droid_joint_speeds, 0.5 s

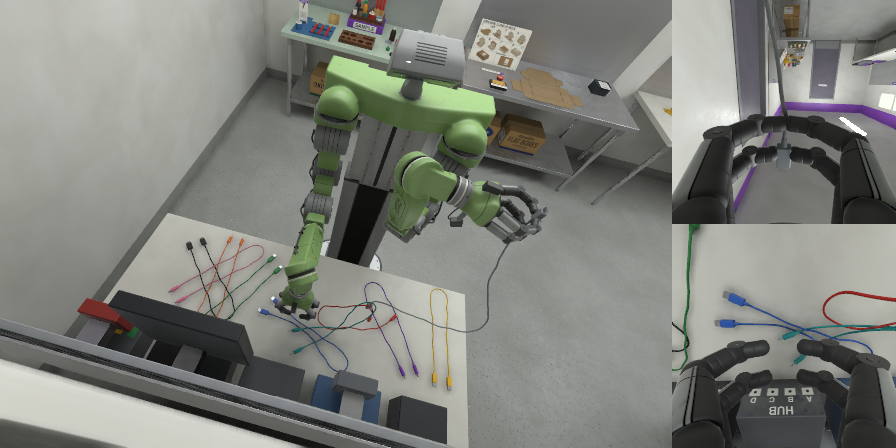R joints -4 -1 74 41 124 143 38, 556 -162 129, 5 0 -100, 0 100 0, 26, tips 18 -21 131, 18 21 131, -18 21 131, -18 -21 131. L joints -26 40 65 59 26 127 60, 447 279 681, 9 99 -11, -100 9 0, 0, tips 19 7 130, 18 -4 129, -18 -13 130, -18 14 130. Torso joints 740. Base. Camera 897 -90 1124, -59 -2 -81, -23 96 14

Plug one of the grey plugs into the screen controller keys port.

[0.00, 0.00, 0.00, 0.00, 0.00, 0.00, 0.00, 0.79, 0.000, 0.000, 0.000, 0.000, 0.000, 0.000, 0.000, 0.000, 0.000, 0.000, 0.000, 0.000, -0.05, 0.05, 0.01, -0.02, 0.05, -0.05, 0.00, 1.00, 0.000, 0.000, 0.000, 0.000, 0.000, 0.000, 0.000, 0.000, 0.000, 0.000, 0.000, 0.000, 0.000, 0.000, 0.000, 0.000]
